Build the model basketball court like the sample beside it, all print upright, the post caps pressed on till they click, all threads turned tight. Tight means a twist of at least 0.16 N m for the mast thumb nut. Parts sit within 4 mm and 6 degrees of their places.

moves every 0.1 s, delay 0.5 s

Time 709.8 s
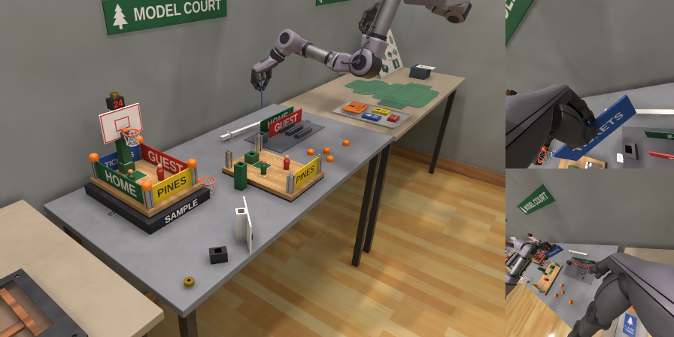C529 R639572739496548412414543527096t515488623i526605624m505606625r484606622l460602603e740559736 L508624641500600500600500494000t515460623i521446624m505447624r488457555l472460550e598585591

B537478553
B532480547
B528482540
B522486532
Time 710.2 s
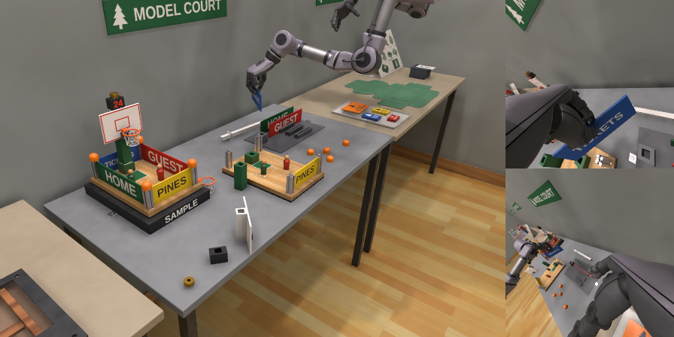C529 R610572755515548414410543509096t515488623i526605624m505606625r484606622l460602603e708559775 L502624631499600500599501516000t515460623i521446624m505447624r488457555l472460550e602585602

B518489526
B512492518
B507495511
hold
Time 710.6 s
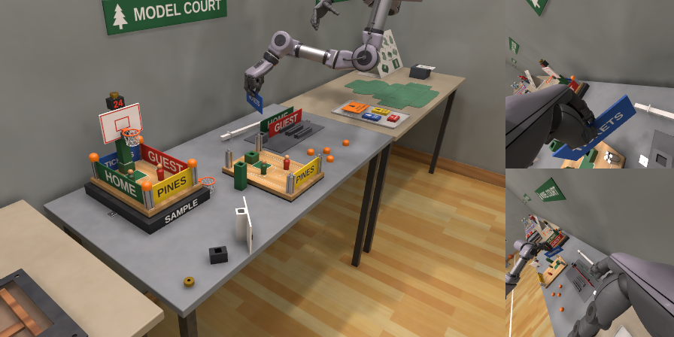C529 R588572762528548417410543495096t515488623i526605624m505606625r484606622l460602603e680559798 L500623623499600500595501531000t515460623i521446624m505447624r488457555l472460550e603585610

hold
hold
hold
hold
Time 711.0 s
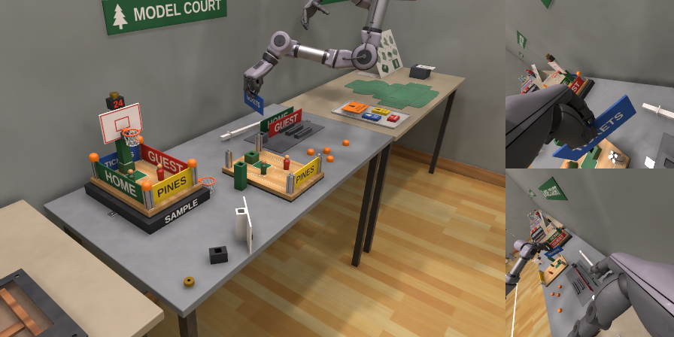C529 R578572764533548419410543489096t515488623i526605624m505606625r484606622l460602603e665559807 L500624620499600500593501537000t515460623i521446624m505447624r488457555l472460550e603585614

hold
R500501500 L500501500
R500507500e500507500 L500507500e500507500
R500516500e500516500 L500516500e500516500
R500523500e500523499 L501523500e500522500
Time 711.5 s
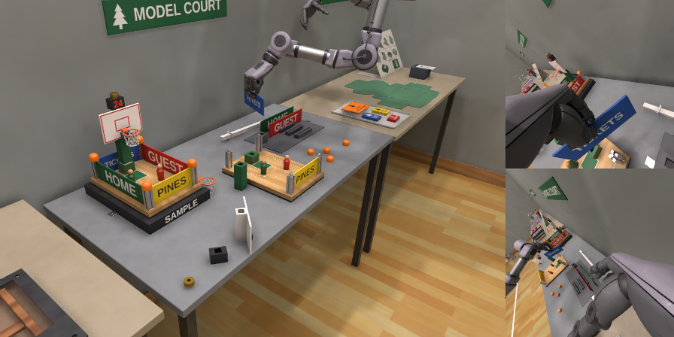C529 R578572764533548419410543489096t515488623i526605624m505606625r484606622l460602603e664558808 L500624619500600500593501537000t515460623i521446624m505447624r488457555l472460550e603586614

R500525500e500524498 L500525500e500522500
R500524500e500523498 L500524500e500522500
R500518500e500519502 L500518500e499521499
R500509500e500511504 L500509500e499515499
hold
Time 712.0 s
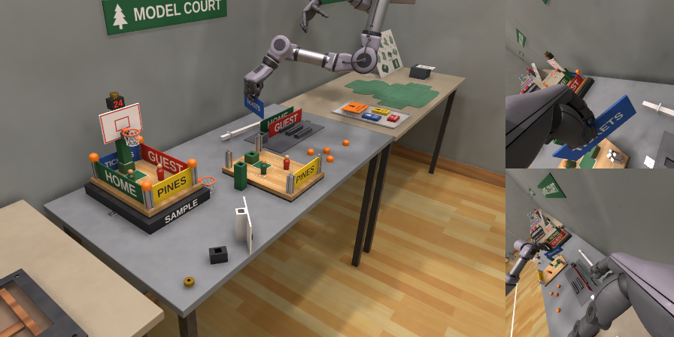C529 R578577764533548419410543489096t515488623i526605624m505606625r484606622l460602603e664562808 L500628619500600500593501537000t515460623i521446624m505447624r488457555l472460550e603589615

hold
hold
R500501500
hold
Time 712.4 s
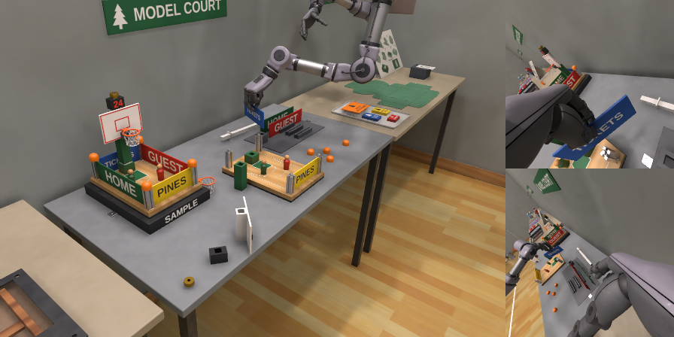C529 R578586764533548419410543489096t515488623i526605624m505606625r484606622l460602603e664571808 L500637619500600500593501537000t515460623i521446624m505447624r488457555l472460550e603598615

L499500498500502500500
L499500496500505501500
L498499492501510502500
L498500488501515503500
L496499485501518503500
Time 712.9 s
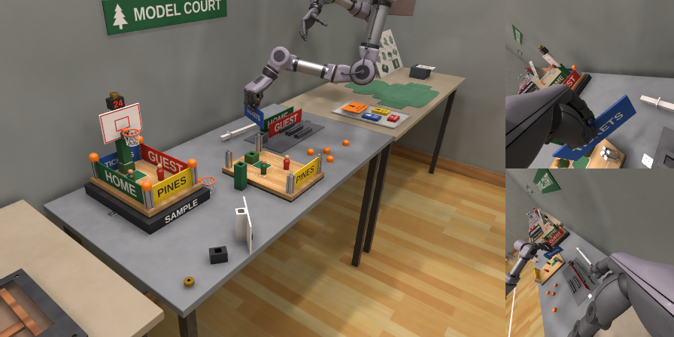C529 R578586764533548419410543489096t515488623i526605624m505606625r484606622l460602603e664572808 L500637619499600500593501537000t515460623i521446624m505447624r488457555l472460550e603599614

L496499485501519503500
L496499484501519503500
L497500484501519504500
L496499484501519504500
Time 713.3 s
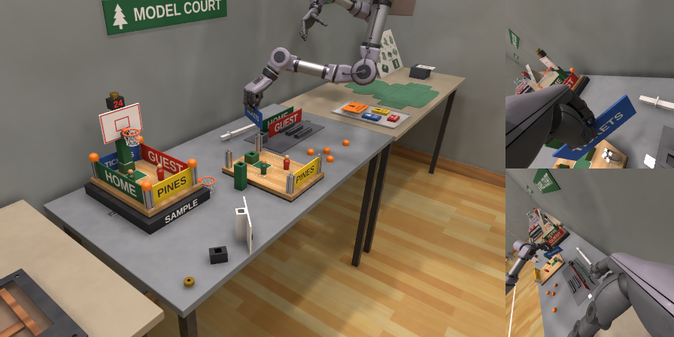C529 R577586764533548419410543489096t515488623i526605624m505606625r484606622l460602603e664572808 L500637618498600500595502530000t515460623i521446624m505447624r488457555l472460550e604598610

L496499485502519503500
L496499484502519503500
L496499484501519503500
L496500484501519503500
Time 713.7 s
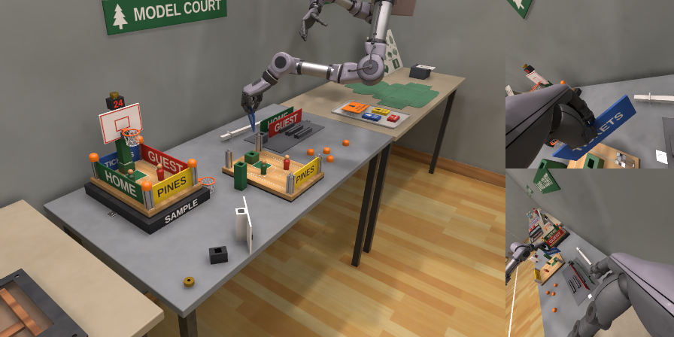C529 R577586764533548419410543489096t515488623i526605624m505606625r484606622l460602603e664572808 L498637612494600502600506503000t515460623i521446624m505447624r488457555l472460550e605591594

L496500484501519503500
L496501484501520503500
L496503484501519503500
L496508486501518503500
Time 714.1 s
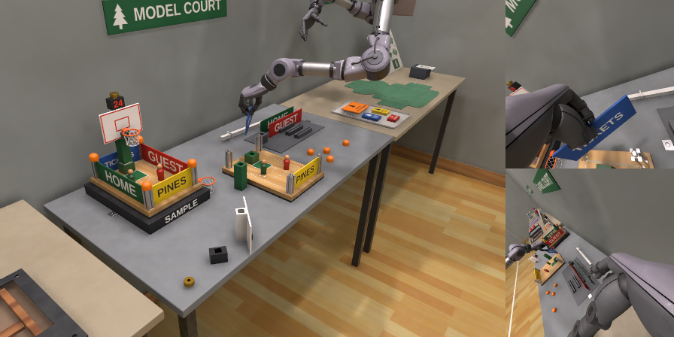C529 R577586764533548419410543489096t515488623i526605624m505606625r484606622l460602603e664572808 L496637605490599506596511475000t515460623i521446624m505447624r488457555l472460550e604582581

L496514487501517503500
L497517492502513502500
L499518497501507502500
L500514500
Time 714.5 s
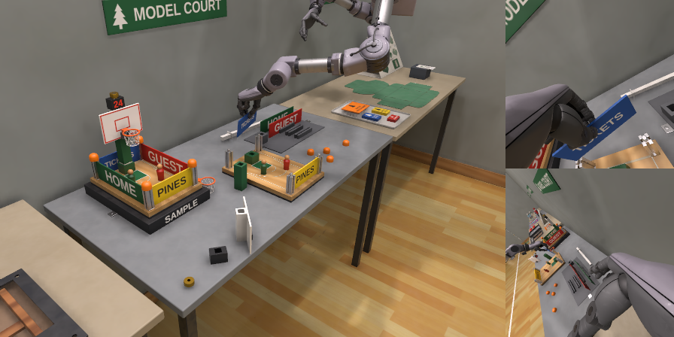C529 R577586764533548419410543489096t515488623i526605624m505606625r484606622l460602603e664572808 L495637598488599510585515450000t515460623i521446624m505447624r488457555l472460550e598573573

hold
hold
hold
hold
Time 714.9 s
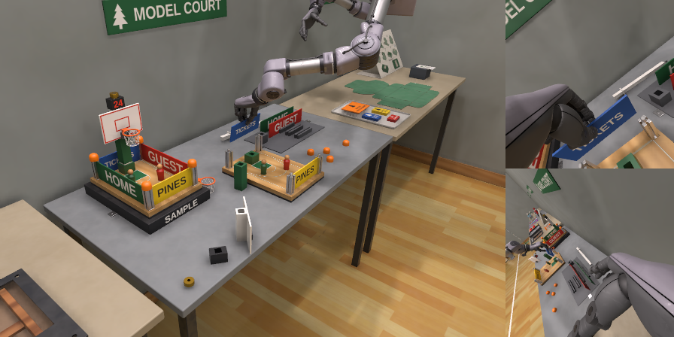C529 R577586764533548419410543489096t515488623i526605624m505606625r484606622l460602603e664572808 L493642593487598515571520432000t515460623i521446624m505447624r488457555l472460550e590572576

L500503500499499500500
L500505500498497500500
L501507501
L501508500
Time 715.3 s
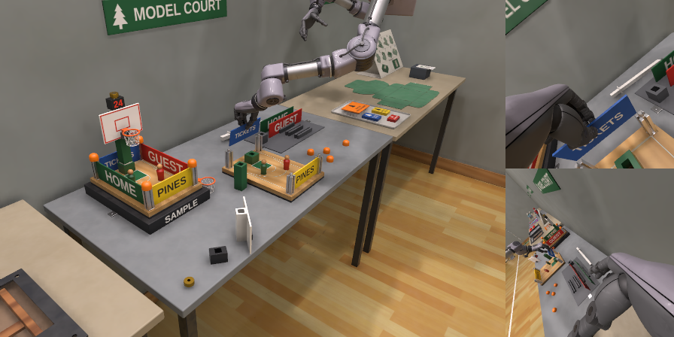C529 R577586764533548419410543489096t515488623i526605624m505606625r484606622l460602603e664572808 L493646593486598515569520431000t515460623i521446624m505447624r488457555l472460550e589574578

L500508500
L499506500
L501504499
L502502498
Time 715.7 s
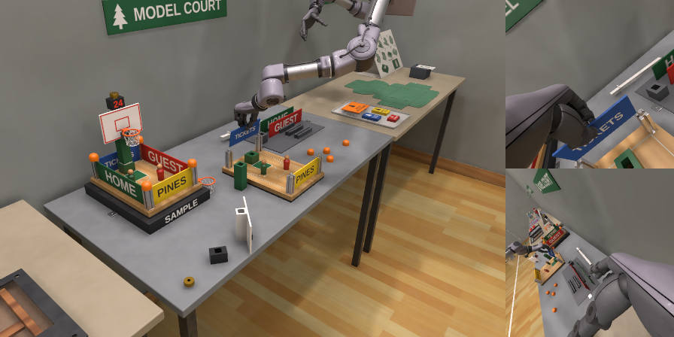C529 R577586764533548419410543489096t515488623i526605624m505606625r484606622l460602603e664572808 L493647593486598513570519432000t515460623i521446624m505447624r488457555l472460550e589574579

L503501497
L503500498
L500500500498500499500
L496501503497500497500
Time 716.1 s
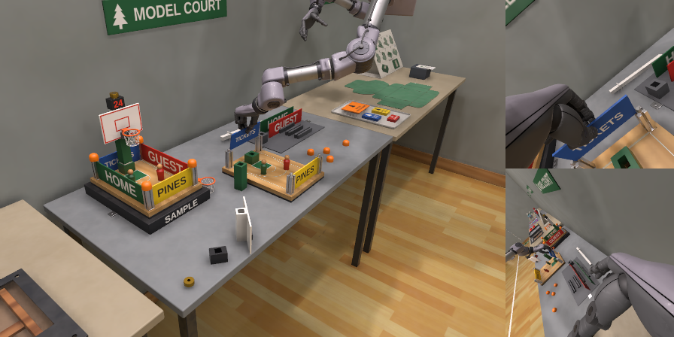C529 R577586764533548419410543489096t515488623i526605624m505606625r484606622l460602603e664572808 L493650593486598513571519432000t515460623i521446624m505447624r488457555l472460550e589576580

L494503505496500495500
L495504504495500494500
L497503503496500496500
hold
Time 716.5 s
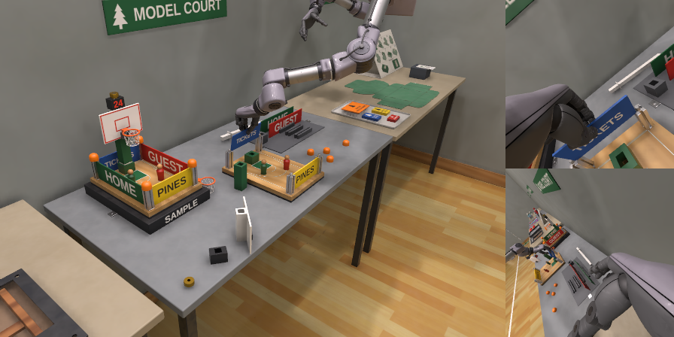C529 R577586764533548419410543489096t515488623i526605624m505606625r484606622l460602603e664572808 L494651592486598513571519432000t515460623i521446624m505447624r488457555l472460550e589576580

hold
hold
hold
hold
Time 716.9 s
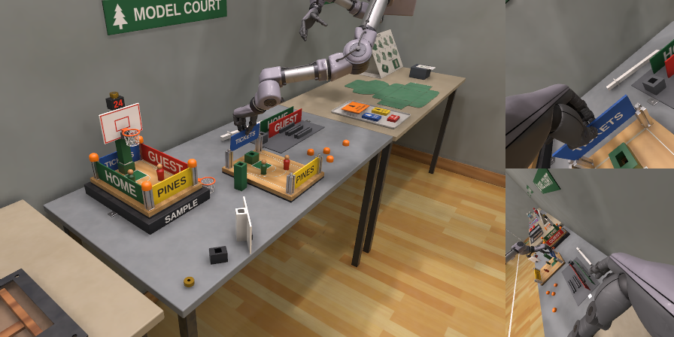C529 R577586764533548419410543489096t515488623i526605624m505606625r484606622l460602603e664572808 L493652593492599507572511431000t515460623i521446624m505447624r488457555l472460550e587578584

L499505500499500498500
L498510501497500496500
L497518503497500496500
L498525502497500497500
L499527502
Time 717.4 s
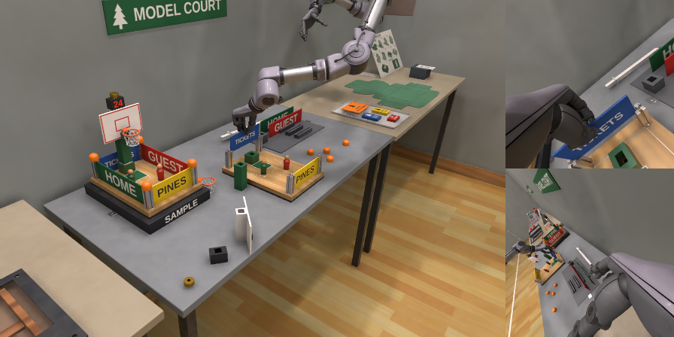C529 R577586764533548419410543489096t515488623i526605624m505606625r484606622l460602603e664572808 L492652594493600506572509431000t515460623i521446624m505447624r488457555l472460550e586579585

L499524501
L500518500
L500511500
L501505500
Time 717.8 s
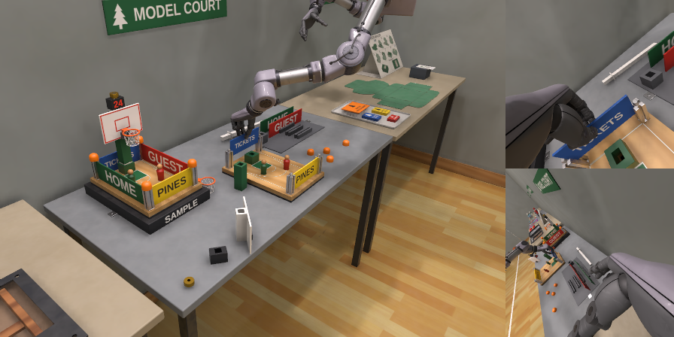C529 R577586764533548419410543489096t515488623i526605624m505606625r484606622l460602603e664572808 L492658594498600503572503431000t515460623i521446624m505447624r488457555l472460550e583580589

L500501500
hold
hold
L501500500t501485494i499509496m500508496
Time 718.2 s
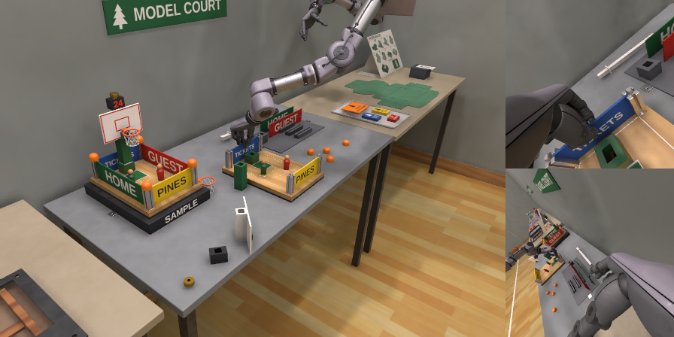C529 R577586764533548419410543489096t515488623i526605624m505606625r484606622l460602603e664572808 L492667594499600502572502431000t515460623i521446624m505447624r488457555l472460550e576581597

Lt500495498i500503499m500503499
L500500499t500501500i500499500m500499500
hold
Li500499500m500499500
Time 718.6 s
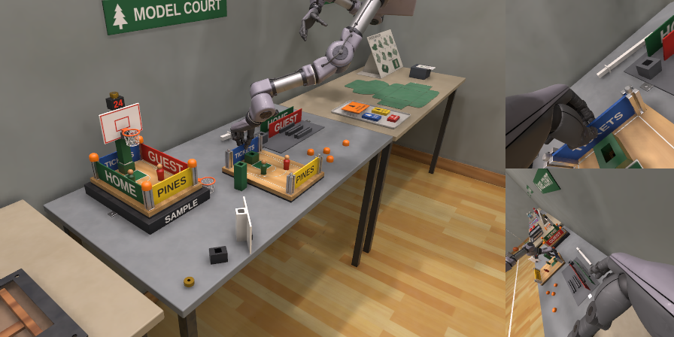C529 R577586764533548419410543489096t515488623i526605624m505606625r484606622l460602603e664572808 L492667594499600502572502431000t515460623i521446624m505447624r488457555l472460550e575581598

L500498500t500501500i500499500m500499500
L500492500t500503500i500497500m500497500
L500483500t500502500i500499500r500500501
L502469504t500504500i500496500m500495500r500501502l500501501
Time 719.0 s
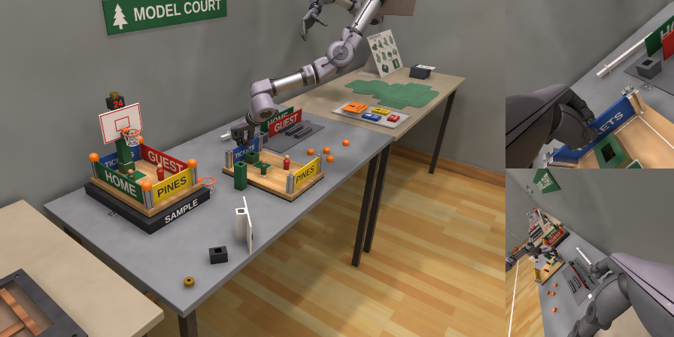C529 R577586764533548419410543489096t515488623i526605624m505606625r484606622l460602603e664572808 L492667594499600502572502431001t515462624i521445624m505446625r488457555l472460550e575581598

L505460512501500499500t500505500i501494500m500493500r500501505l500501504
L512468527502499498500t500505500r500503506l501503505
L518483541504499497500i500496501r500502507l501502506
L522495549504499496500l500501505
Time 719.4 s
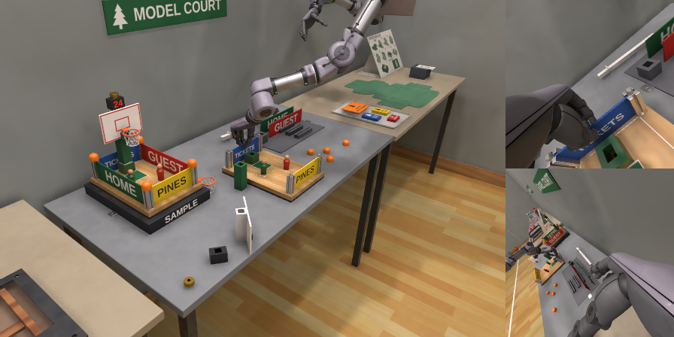C529 R577586764533548419410543489096t515488623i526605624m505606625r484606622l460602603e664572808 L492665594499600501572502431005t515464624i521443624m505444625r488457555l472460550e576581597

L522500550504499496500t500501501r500500504
L521502551504499496500l500500502
L521503551504499497500
L521503551504499497500l500500501
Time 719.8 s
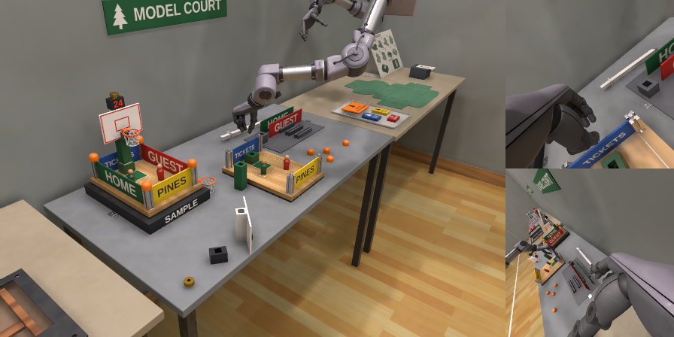C529 R577586764533548419410543489096t515488623i526605624m505606625r484606622l460602603e664572808 L495651602500600503573502431017t515469624i522437624m505437625r489459561l473462555e587582588

L522503551504499496500
L522503550504499496500
L521502551503499496500
L521502550503499496500
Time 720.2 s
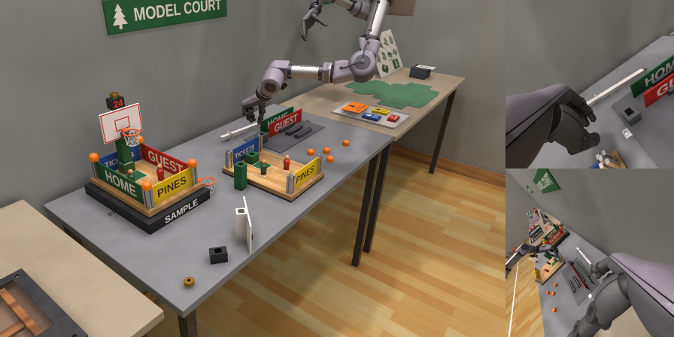C529 R578586764533548419410543489096t515488623i526605624m505606625r484606622l460602603e664572808 L504651623506600508574501433019t514470625i522436625m505437625r489460566l473463559e596588593

L521503551504499496500
L522503551504499496500
L522503550503499497500
L521503550503499497500
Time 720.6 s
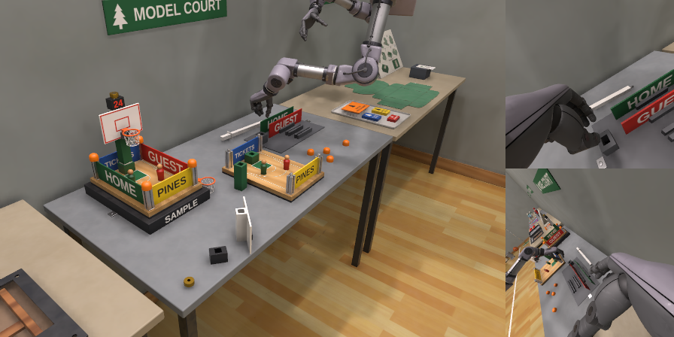C529 R577586764533548419410543489096t515488623i526605624m505606625r484606622l460602603e664572808 L513652645510599514575501434019t514470625i522436625m505437625r489460566l473462560e603596606

L520505548503499496500
L517513540503499497500
L513522529502500498500
L507524514501500499500
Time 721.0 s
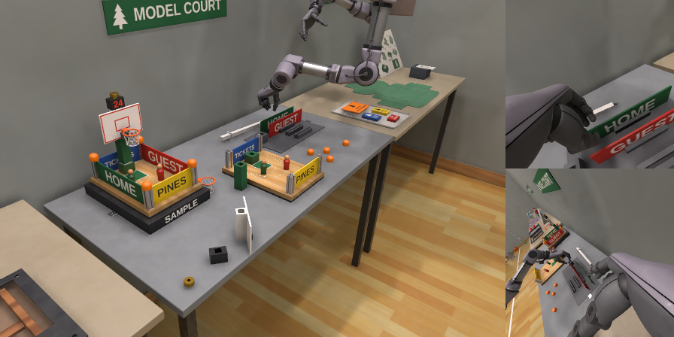C529 R577586764533548419410543489096t515488623i526605624m505606625r484606622l460602603e664572808 L522653667515597519576500435019t514470625i522436625m505437625r489460566l473462560e610602624

L502520505
L500511500
hold
hold
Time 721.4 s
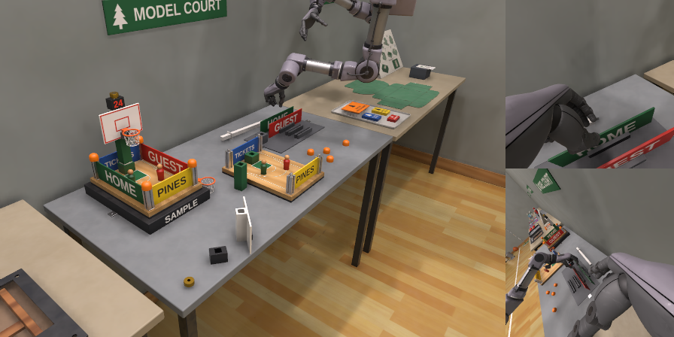C529 R577586764533548419410543489096t515488623i526605624m505606625r484606622l460602603e664572808 L529657686519595523577500437019t514470625i522436625m505437625r489460566l473462560e616603643

hold
hold
hold
hold
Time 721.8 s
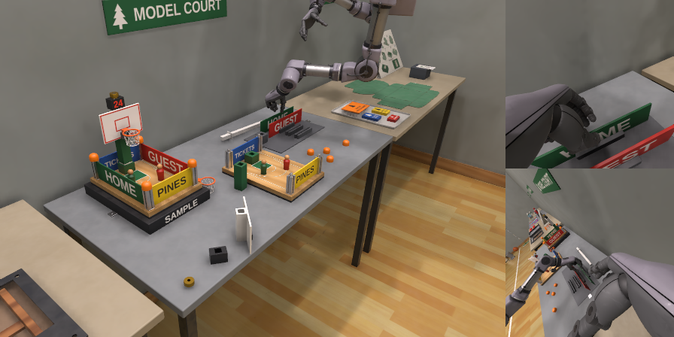C529 R577586764533548419410543489096t515488623i526605624m505606625r484606622l460602603e664572808 L531664688520595523577500437019t514470625i522436625m505437625r489460566l473462560e616603646

hold
L499500501
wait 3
L499508500
L498516501501499500500t501497500i500502500m500501501
L498519501t501495500i500505500m500504501
L499518500
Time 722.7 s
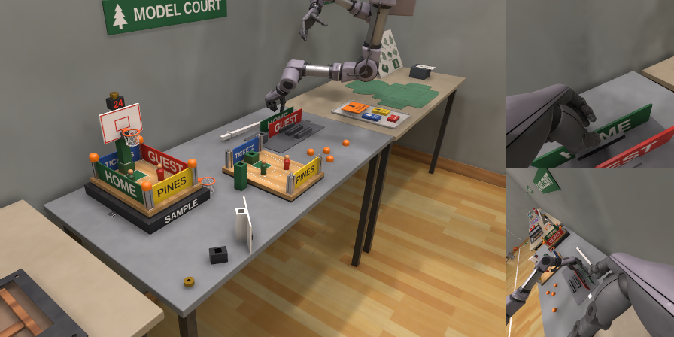C529 R577586764533548419410543489096t515488623i526605624m505606625r484606622l460602603e664572808 L530664688519595524577500437019t514470625i522436625m505437625r489460566l473462560e616603646

L500511500t500493498i500504499m500503499
Lt500499500i500501500
Lm500501500
Lt500501500i500501500m500501500
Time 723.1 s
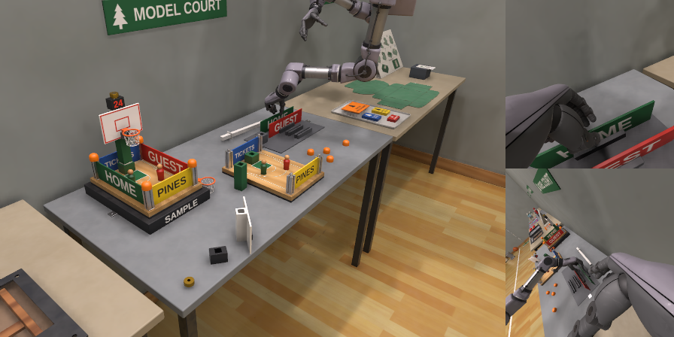C529 R577586764533548419410543489096t515488623i526605624m505606625r484606622l460602603e664572808 L530668689519595525578500437017t515469625i522437626m505437625r489460566l473462560e615603646

Lt500496500i500505500m500504500
Lt500495500m500505500
Li500505500
Lt500497500i500505500m500505500
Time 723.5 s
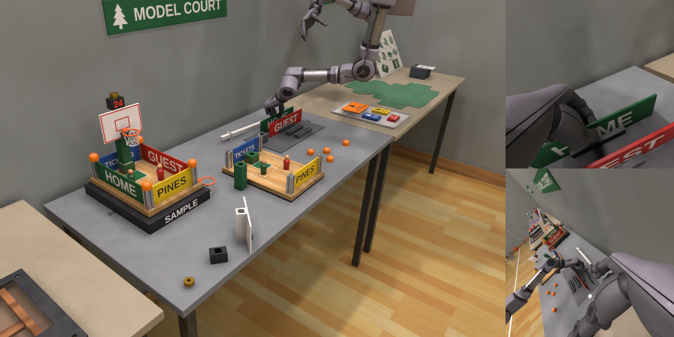C529 R577586764533548419410543489096t515488623i526605624m505606625r484606622l460602603e664572808 L530672689519595525578500437008t515464624i521441625m505441625r489460566l473462560e613603646

Lt500495498i500503499m500502499
Lt501485494i499507497m500506497r500500498l500500498
Lt503476489i499511494m500509494r500500497
L500499500t503474488i499513494m500511494l500500497
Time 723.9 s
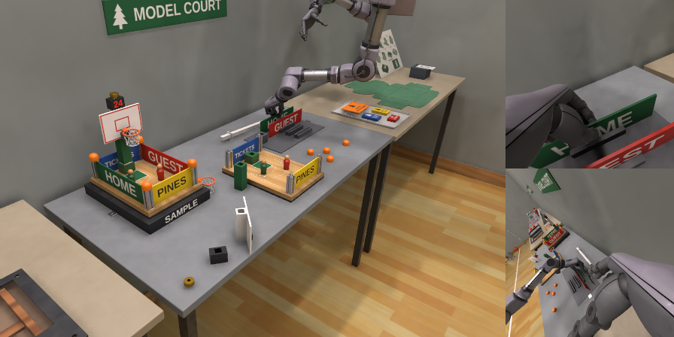C529 R577586764533548419410543489096t515488623i526605624m505606625r484606622l460602603e664572808 L530672689519595525578500437002t515462625i521445626m505444625r489460566l473462560e613603646

L500491500r500500497
L500482500t504476490r500500497l500500498
L499471498l500500498
L499465494500498500500r500500497l500500498
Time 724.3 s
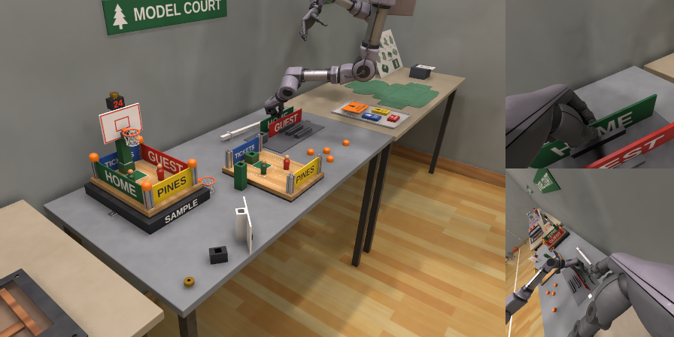C529 R577586764533548419410543489096t515488623i526605624m505606625r484606622l460602603e664572808 L530672689519595525578500437000t515460624i521446626m505446625r489460565l473462559e613603646

L497464484500495500500
L495466474500492501500i499514494r500499497l500499498
L493474460499488502500
L492484450500484503500
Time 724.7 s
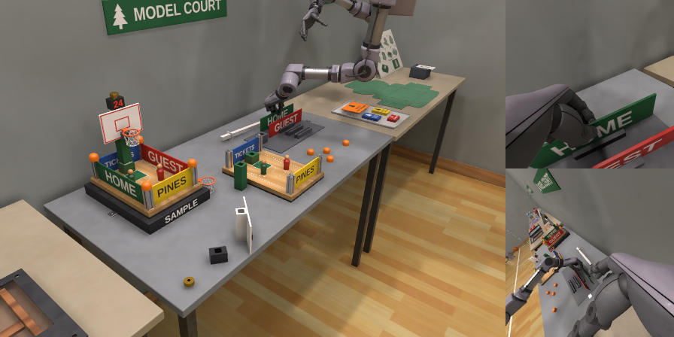C529 R577586764533548419410543489096t515488623i526605624m505606625r484606622l460602603e664572808 L530667689519595525578501437000t515459624i521446625m505446625r489460561l473462556e614603646

L491491446500482503500r500499498l500499498
L490493445500482503500
L490494445499482503500
L491494445499482503500
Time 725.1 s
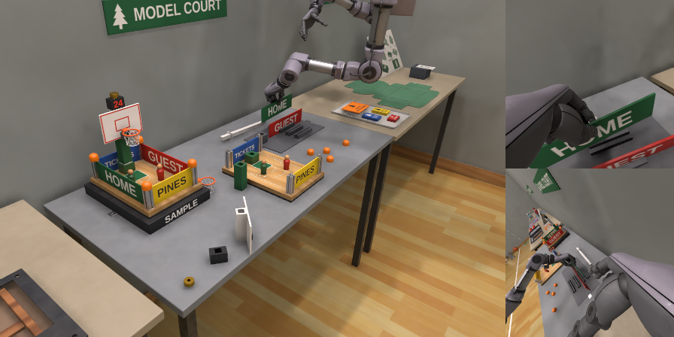C529 R577586764533548419410543489096t515488623i526605624m505606625r484606622l460602603e664572808 L528652680515595526583502445000t515459624i521446625m505446625r488459558l473462554e618603642

L491494443499481504500
L490494445500482504500
L490495444500481504500
L490495443499481503500
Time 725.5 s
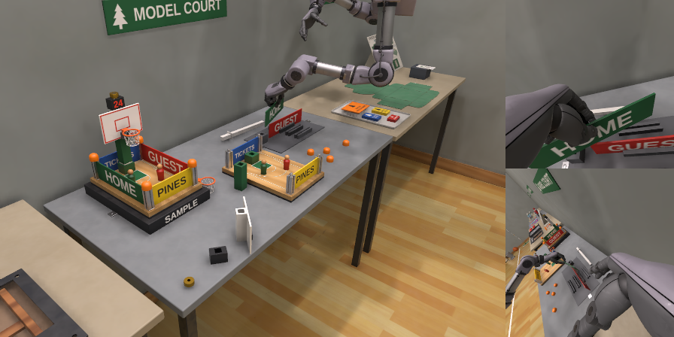C529 R577586764533548419410543489096t515488623i526605624m505606625r484606622l460602603e664572808 L524648657504596528594505468000t515459624i521446625m505446625r488458556l472461552e623602622

L491495445499482503500
L490494445499481504500
L490494444499481504500
L490495444499481503500
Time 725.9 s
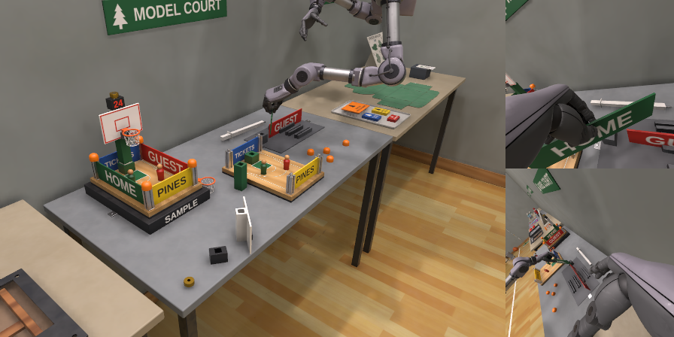C529 R578586764533548419410543489096t515488623i526605624m505606625r484606622l460602603e664572808 L520645633492596527599510494000t515459624i521446625m505446625r488458556l472461551e626595601

L490495444499481503500
L490495444499481504500
L491495444499481504500
L490494444499481503500
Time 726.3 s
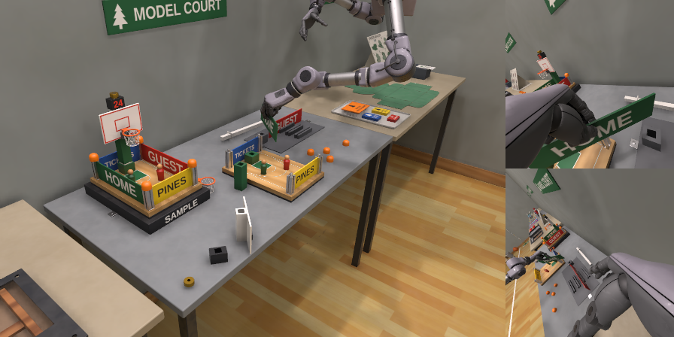C529 R577586764533548419410543489096t515488623i526605624m505606625r484606622l460602603e664572808 L516643610481595523597515521000t515459624i521446625m505446625r488458556l472461551e626585584

L490494444499480503500
L490496447499481504500
L492506455500484503500
L493515466500488502500
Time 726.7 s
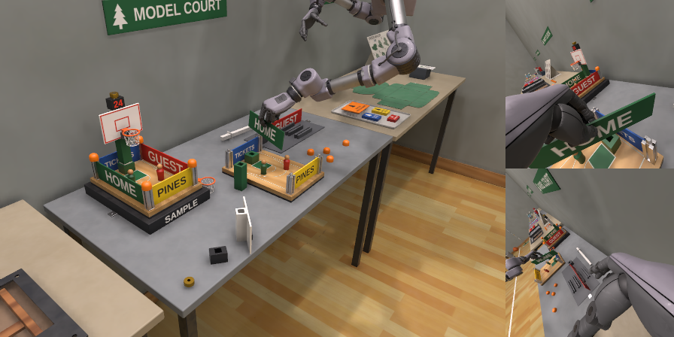C529 R577586764533548419410543489096t515488623i526605624m505606625r484606622l460602603e664572808 L512640586471595515587519545000t515459624i521446625m505446625r488458556l472461551e623575573

L496521481500493501500
L499519493499497501500
L500512499
hold
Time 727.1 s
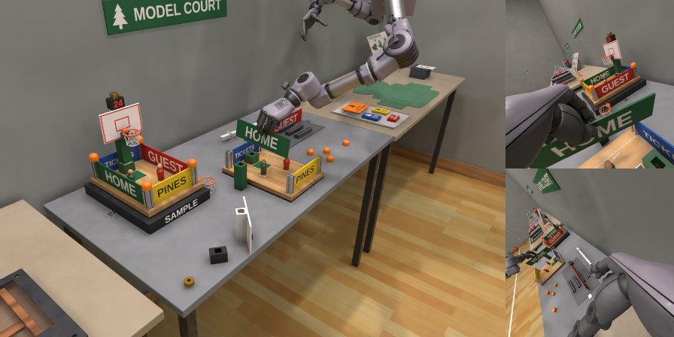C529 R577586764533548419410543489096t515488623i526605624m505606625r484606622l460602603e664572808 L508639563464593505571524566000t515459624i521446625m505446625r488458556l472461551e618568567

L500500501
hold
hold
hold
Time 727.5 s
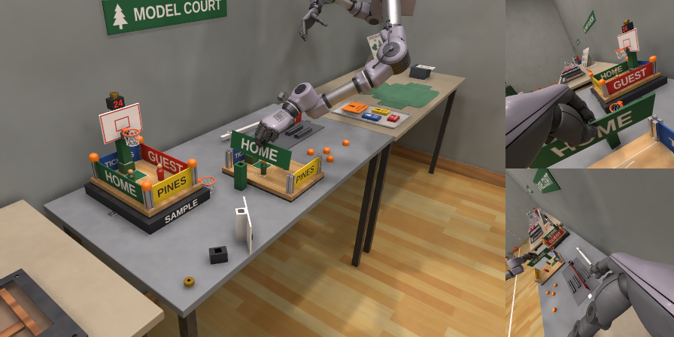C529 R577586764533548419410543489096t515488623i526605624m505606625r484606622l460602603e664572808 L506646555462592502565525572000t515459624i521446625m505446625r488458556l472461551e615575572

hold
L500501501501498500500
L500503502502496500500
L500506502
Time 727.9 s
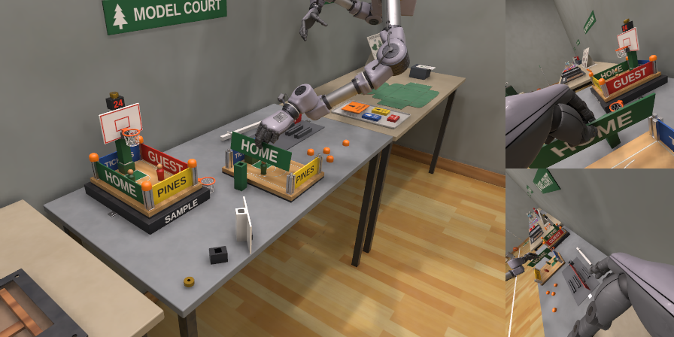C529 R577586764533548419410543489096t515488623i526605624m505606625r484606622l460602603e664572808 L506647555462592502564525572000t515459624i521446625m505446625r488458556l472461551e615576574

L500508501
L500508500
L500507500
L501504501
L501501502
L502500503
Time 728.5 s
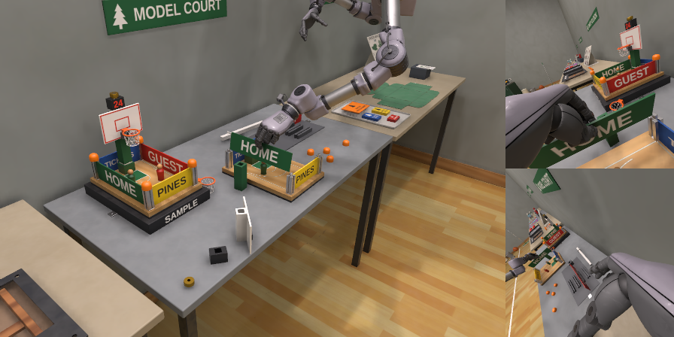C529 R577586764533548419410543489096t515488623i526605624m505606625r484606622l460602603e664572808 L506648556462592502562524575000t515459624i521446625m505446625r488458556l472461551e615578575

L502501503501500500500
L500501499502500498500
L497501496504500497500
L496502494505500496500
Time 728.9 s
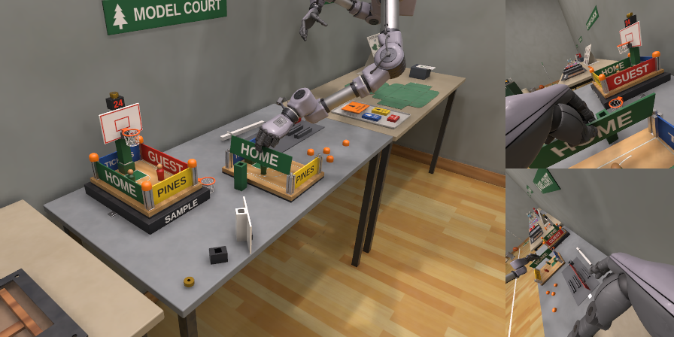C529 R577586764533548419410543489096t515488623i526605624m505606625r484606622l460602603e664572808 L506651556462592502562524575000t515459624i521446625m505446625r488458556l472461551e614580577

L496504495505500495500
L497503497504500496500
hold
hold
